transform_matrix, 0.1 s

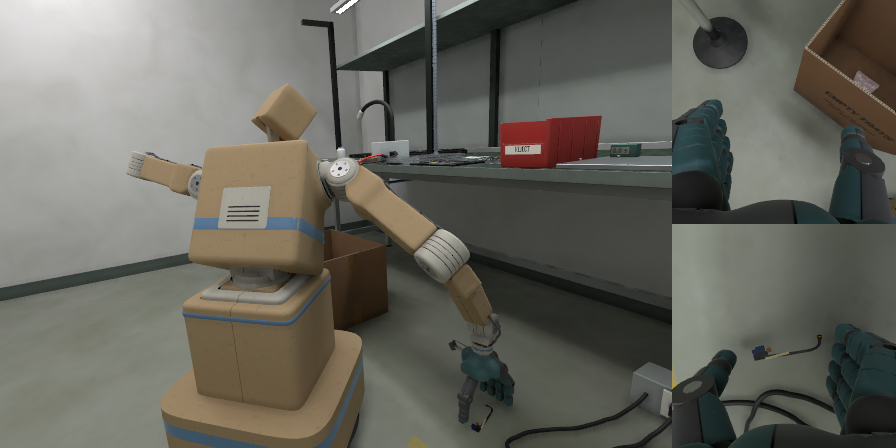R 151 -620 57, -1 1 -100, 78 -62 -1, 136, tips 0 -83 181, 43 79 184, 14 79 184, -14 79 184, -43 79 184. L 610 461 462, 44 0 -90, -1 -100 0, 156, tips 0 97 180, 43 -93 183, 14 -93 183, -14 -93 183, -43 -93 183. Camera -862 -531 858, 93 31 -22, 30 -95 -7
right matrix: 0.623 0.782 -0.006 0.151 0.782 -0.623 0.007 -0.620 0.002 -0.009 -1.000 0.057; gripper: 0.136; thumb: 0.000 -0.083 0.181; index: 0.043 0.079 0.184; middle: 0.014 0.079 0.184; ring: -0.014 0.079 0.184; little: -0.043 0.079 0.184
left matrix: 0.897 -0.007 0.441 0.610 -0.006 -1.000 -0.003 0.461 0.441 0.000 -0.897 0.462; gripper: 0.156; thumb: 0.000 0.097 0.180; index: 0.043 -0.093 0.183; middle: 0.014 -0.093 0.183; ring: -0.014 -0.093 0.183; little: -0.043 -0.093 0.183

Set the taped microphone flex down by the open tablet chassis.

right matrix: 0.526 0.850 -0.011 0.150 0.850 -0.526 0.006 -0.628 0.000 -0.012 -1.000 0.042; gripper: 0.127; thumb: 0.000 -0.076 0.182; index: 0.043 0.077 0.184; middle: 0.014 0.077 0.184; ring: -0.014 0.077 0.184; little: -0.043 0.077 0.184
left matrix: 0.898 -0.006 0.441 0.611 -0.005 -1.000 -0.004 0.461 0.441 0.001 -0.898 0.462
